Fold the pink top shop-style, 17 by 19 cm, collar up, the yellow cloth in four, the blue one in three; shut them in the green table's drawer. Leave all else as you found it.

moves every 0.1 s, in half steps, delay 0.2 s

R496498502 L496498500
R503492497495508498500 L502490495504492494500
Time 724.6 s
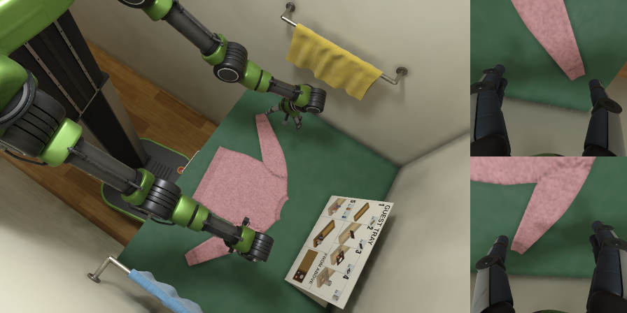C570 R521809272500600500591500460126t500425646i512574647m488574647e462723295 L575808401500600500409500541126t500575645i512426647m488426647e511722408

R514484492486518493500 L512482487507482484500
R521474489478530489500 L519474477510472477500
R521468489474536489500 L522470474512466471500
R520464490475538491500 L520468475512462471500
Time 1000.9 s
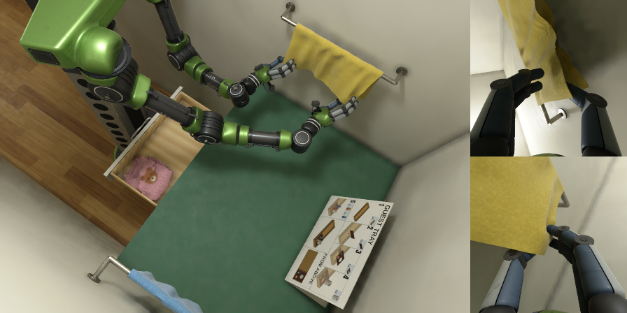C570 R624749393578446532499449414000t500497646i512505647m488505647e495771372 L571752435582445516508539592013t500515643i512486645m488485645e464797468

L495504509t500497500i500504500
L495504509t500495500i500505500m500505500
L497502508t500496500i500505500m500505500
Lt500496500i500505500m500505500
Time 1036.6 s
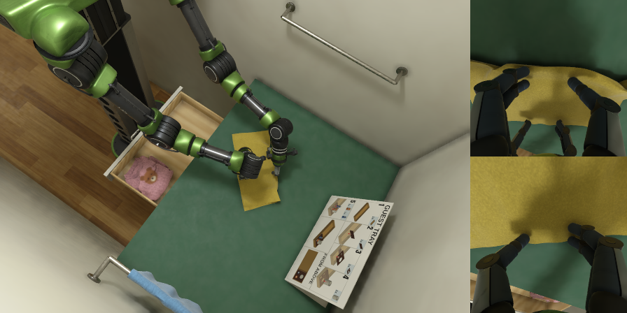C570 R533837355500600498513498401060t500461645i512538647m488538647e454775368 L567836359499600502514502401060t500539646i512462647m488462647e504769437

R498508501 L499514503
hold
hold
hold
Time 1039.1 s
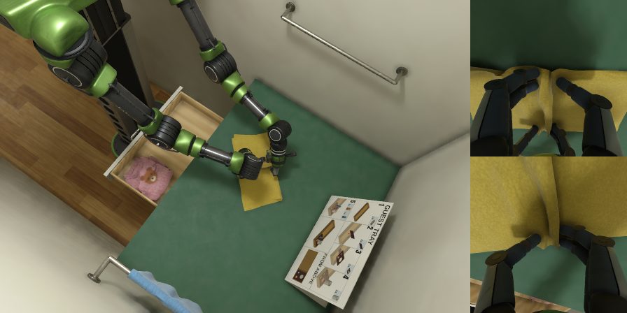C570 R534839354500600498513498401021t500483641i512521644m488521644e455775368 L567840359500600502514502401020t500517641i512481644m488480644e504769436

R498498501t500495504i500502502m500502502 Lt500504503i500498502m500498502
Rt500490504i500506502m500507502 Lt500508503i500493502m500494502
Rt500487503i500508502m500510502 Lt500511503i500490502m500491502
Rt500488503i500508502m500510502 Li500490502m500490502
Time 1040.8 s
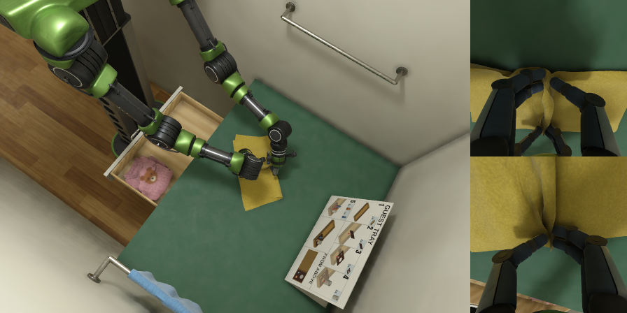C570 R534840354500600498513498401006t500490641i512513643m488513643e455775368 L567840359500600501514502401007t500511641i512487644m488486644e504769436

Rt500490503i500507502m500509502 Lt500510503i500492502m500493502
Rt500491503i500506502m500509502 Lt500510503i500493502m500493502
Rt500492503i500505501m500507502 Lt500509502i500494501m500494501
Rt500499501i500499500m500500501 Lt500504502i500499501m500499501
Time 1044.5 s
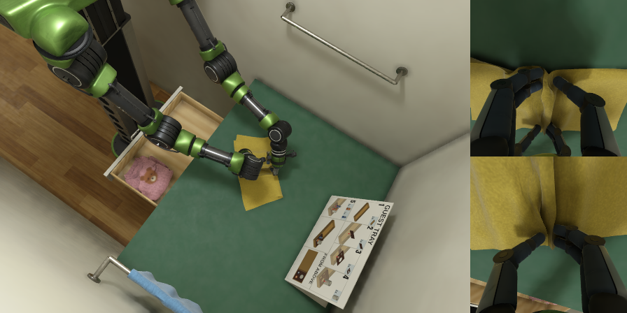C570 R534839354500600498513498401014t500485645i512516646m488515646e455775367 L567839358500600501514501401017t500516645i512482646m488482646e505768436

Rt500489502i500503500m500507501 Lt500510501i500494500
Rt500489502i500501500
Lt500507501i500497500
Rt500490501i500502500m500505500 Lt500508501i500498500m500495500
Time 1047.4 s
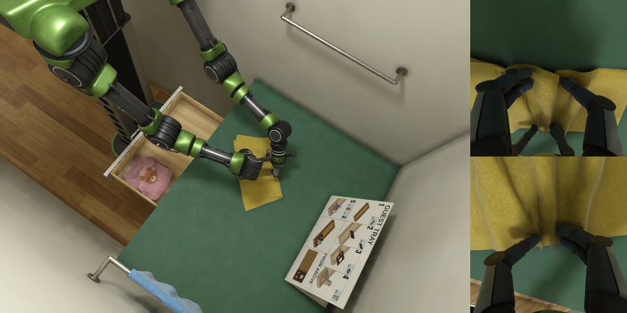C570 R534839354500600498513498401028t500478643i512520644m488525645e455775367 L567840359500600502514502401042t500527643i512468646m488468645e505768436

Rt500499501i500499501 Lt500499500m500503500
Rt500498501i500500501 Lt500500501m500501501
R498498501 L498498501t500501501i500501501
R498494501 L498492501
R498484501m500500501 L498484501m500501500
R498474501t500498501 L498474501
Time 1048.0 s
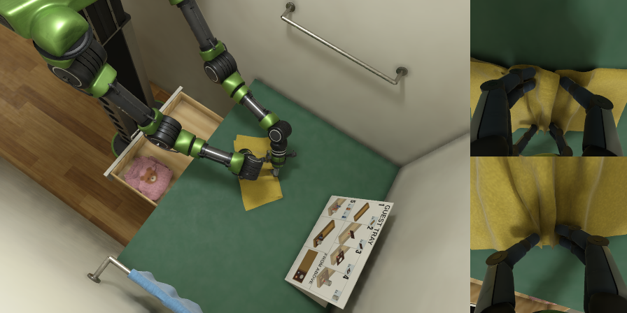C570 R534839354500600498513498401027t500477644i512519646m488524646e455775367 L567839358500600501514501401038t500526645i512472646m488472646e505768436

R499462503t500496501i500508501m500504501 L499462503t500509500i500493500m500493500
R499456503t500488500i500516500m500512500 L497456503t500514500i500488500m500488500
R499454503t500486500i500518500m500514500 L499454503
R499458503t500498500i500504500m500502500 L499456503t500503500i500498500m500498500
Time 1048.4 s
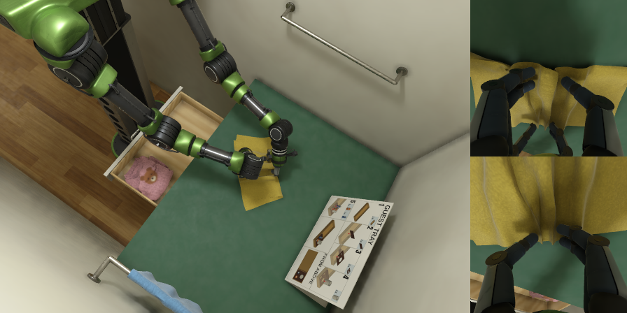C570 R534835354500600498513498401033t500474645i512523647m488525647e454775368 L567835358500600501513501401045t500531645i512469647m488470646e504769436

R498466505499502498500t500495500i500505500m500505500 L499462507t500502500i500498500m500498500
R495476515t500500501i500501500m500501500 L495470515t500499500i500501500m500500501
R492482529501502497500t500498500i500501500m500502500 L492478529t500496500i500503500m500503500
R490486545502502499500 L492482544t500497500
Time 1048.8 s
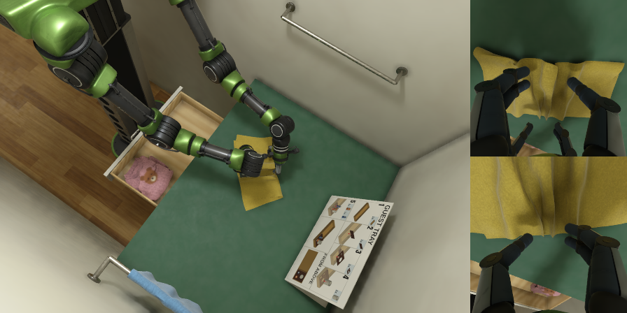C570 R534828354501600498513498401052t500465645i512534647m488534647e454775368 L567829359500600501513501401059t500539645i512463647m488463646e504770437

R490490556t500505499i500496499m500496499 L491486558497500499500t500495499i500504499m500504499
R490492565503500501500t500503500i500497500m500497500 L490488565t500488498i500510498m500510498
R490494565503498501500t500505500i500496500m500496500 L490492565t500499500i500501500m500501500
R489498563503496503500t500512498i500491499m500491499 L489494563t500493499i500507499m500506499
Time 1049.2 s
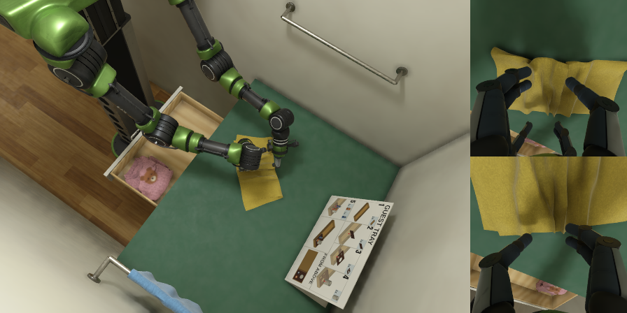C570 R533826361501600499512499401050t500466645i512533646m488533646e452777371 L566826366500600501514501401052t500535645i512466646m488466646e501774442

R492498559t500501500i500499500m500499500 L489498558t500499501i500502501m500501501
R492502555t500507498i500494499m500494499 L488502557t500495500i500503500m500503500
R492504555500500500500t500500501i500498501m500498501 L490504554t500488498i500508499m500509499
R491506553t500504500i500497500m500497500 L491504553t500497501i500504501m500504501
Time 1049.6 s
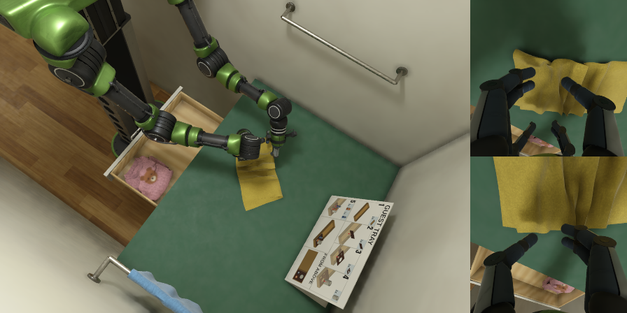C570 R531826372500600500514500401038t500473645i512528646m488528646e450779375 L564825376500600500514500401040t500528644i512472646m488471646e497779449

R493506551t500511497i500491498m500491498 L490506549t500502501i500500501m500500501
R492506544t500502500i500498500m500498500 L490506545t500498500i500503500m500502500
R494506537t500508498i500493498m500493498 L492508538t500502501i500501500m500501500
R495506530t500494502i500503501m500502501 L495506530i500501500
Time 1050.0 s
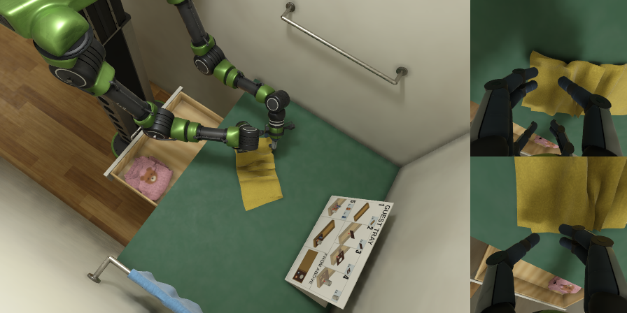C570 R530827379500600500514500401030t500477644i512524646m488524646e448781378 L563826384500600500513500401031t500524645i512476647m488475646e494782454

R496504521m500502501 L496506521
R497504514 L497502514t500501500
Rt500497501i500502501 L497500508
hold
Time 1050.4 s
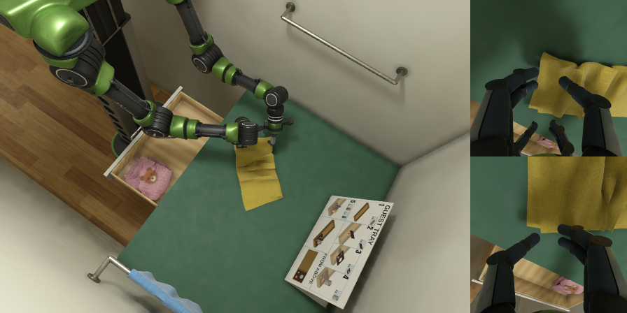C570 R530828385500600500514500401029t500477645i512523646m488523646e447782380 L563827389500600500513500401032t500525646i512477647m488476646e491784458

hold
R498498501
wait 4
R497498499 L497500499
hold
L497498499
R497500499 L497498499
hold
hold
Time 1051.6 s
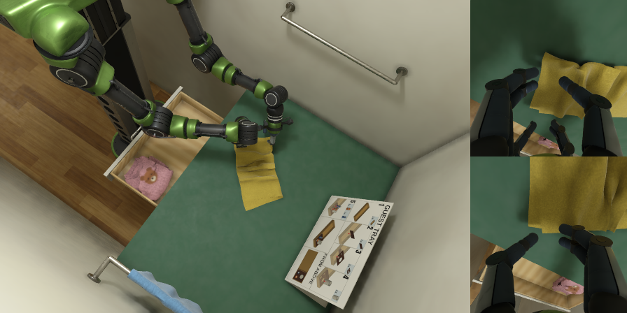C570 R530828385500600500514500401032t500475645i512524647m488523646e447782380 L562828390500600500514500401032t500525645i512476647m488476646e491785458

hold
L498502501t500501500i500498500m500499500
L500504500498500501500t500502500m500498500
L503512501497500499500i500498500
L504520500496500500500
L507526501496500500500
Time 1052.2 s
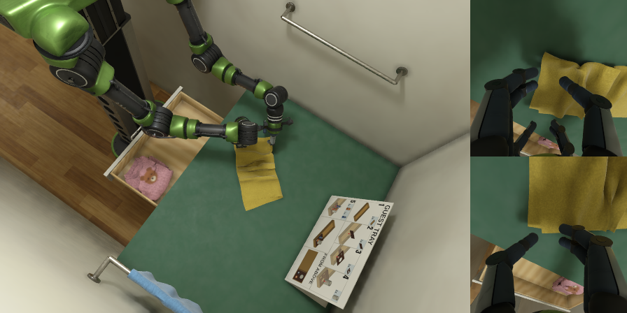C570 R530829385500600500514500401032t500475645i512524647m488523646e447782380 L562828390500600500513500401033t500526645i512475647m488475646e491785458

L506530500496500500500
L504532500495500498500
L501534502
L498532501497500499500
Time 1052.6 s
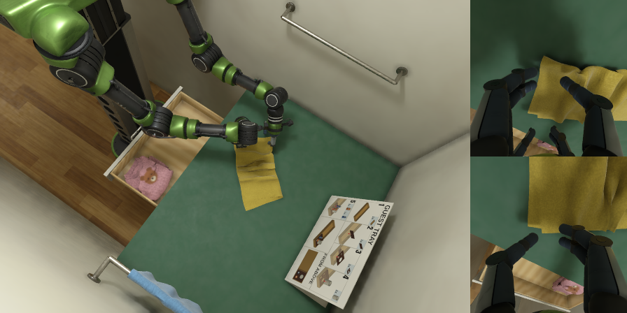C570 R530829385500600500514500401032t500475645i512524647m488523646e447782380 L564832390500600498514498401036t500527645i512474647m488474646e491785459

R498498501 L498528501
L500522500
L498514501
L498508501
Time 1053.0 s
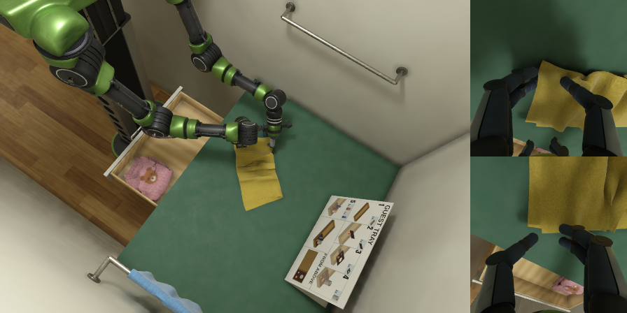C570 R530829385500600500514500401032t500475645i512524647m488523646e447782380 L564838390500600496513496401036t500527645i512474647m488474646e491785459

hold
hold
hold
L497502499503500501500i500499500
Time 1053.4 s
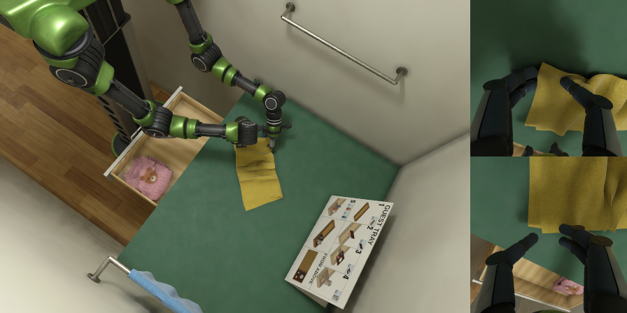C570 R530828385500600500514500401032t500475645i512524647m488523646e447782380 L564839390501600496514496401036t500527645i512474646m488474646e491785459

L497504499504500500500
L499504498504500500500t500495499i500503500m500503500
Lt500490497i500508498m500508498
L498502496t500483494i500514496m500514496
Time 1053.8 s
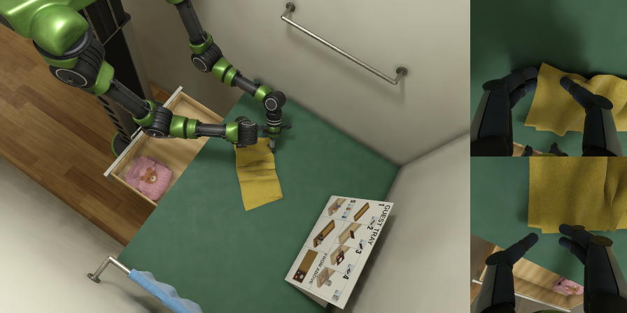C570 R530829385500600500514500401032t500475645i512524647m488523646e447782380 L564839390500600497514497401035t500527645i512474646m488474646e491785459

Lt500477491i500519494m500520494
L498500494t500481492i500516495m500516495
Lt500487495i500512496m500512496
L498498496t500493499i500508499m500508499
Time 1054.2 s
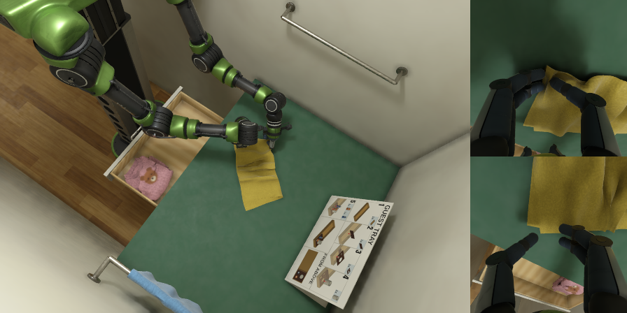C570 R530829385500600500514500401032t500475645i512524647m488523646e447782380 L564840389500600498514498401001t500507639i512489642m488489642e491784458

L498498496t500494499
L498498494t500493498i500508498m500508498
L498500494t500491496i500510496m500510496
L498500494t500491496i500510496m500510496
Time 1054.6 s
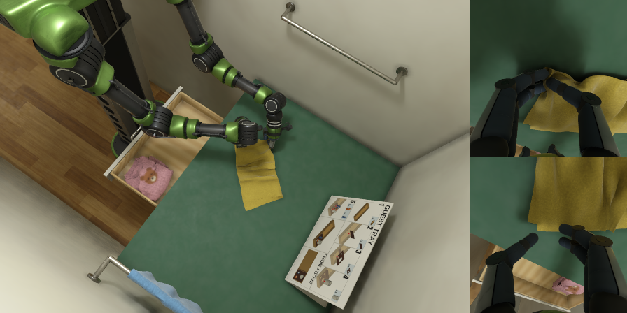C570 R530828386500600500514500401032t500475645i512524647m488523646e447782380 L564840389500600498514498401000t500505639i512492643m488491643e492784458

Lt500490496i500511496m500511496
L498500496t500489495i500512495m500512495
L500500496t500488494i500513495m500513495
L500500494
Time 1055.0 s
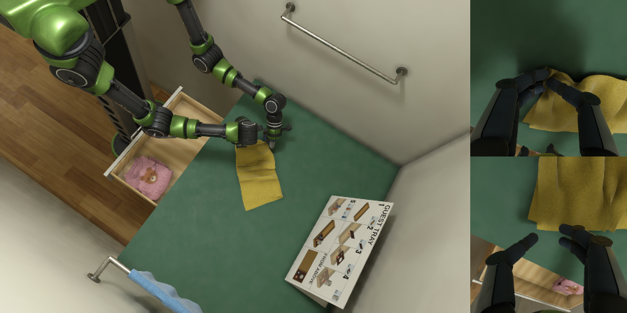C570 R530828385500600500514500401032t500475645i512524647m488523646e447782380 L564840388500600498514498401000t500504640i512492644m488492644e492784458

Lt500488494
Li500513494m500513494
Lt500487493i500514494
Lm500514494
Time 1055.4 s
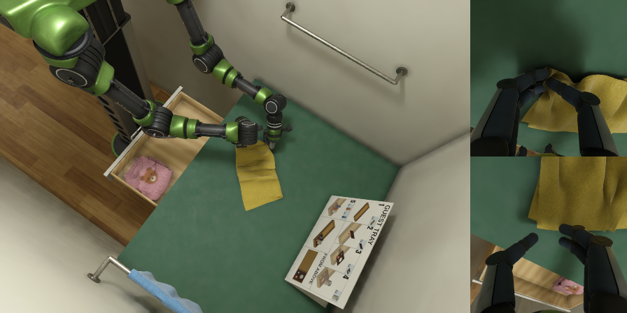C570 R530828385500600500514500401032t500475645i512524647m488523646e447782380 L564840387500600498514498401000t500504640i512492644m488492644e492784457

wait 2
L498498501
L498496505
L497494510t500486493
L497494514
L497494519
L496496521i500514493
L495496524
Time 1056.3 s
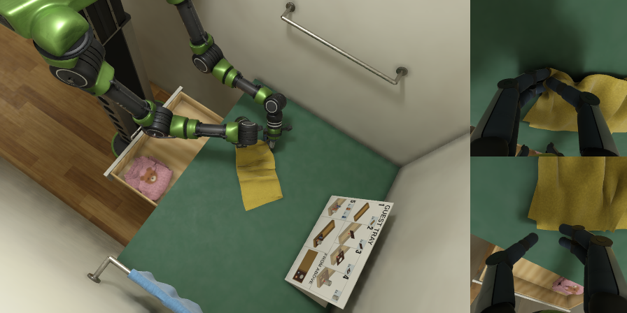C570 R530829385500600500514500401032t500475645i512524647m488523646e447782380 L564839388500600498514498401000t500504641i512493645m488493644e492784458

L495498524m500514493
L495498524
L496498523
L497498525
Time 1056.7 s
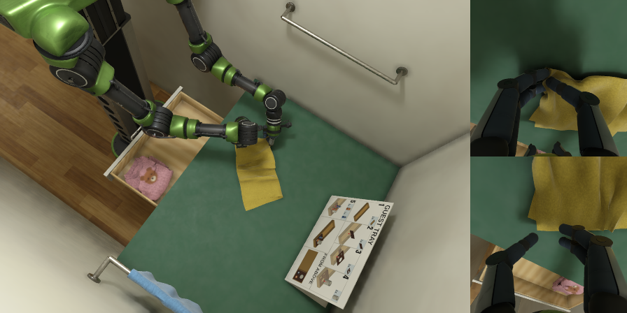C570 R530828385500600500514500401032t500475645i512524647m488523646e447782380 L564839391500600498513498401000t500504641i512493645m488493644e490785460

L495498526
L495498526
L496498523
L499498518
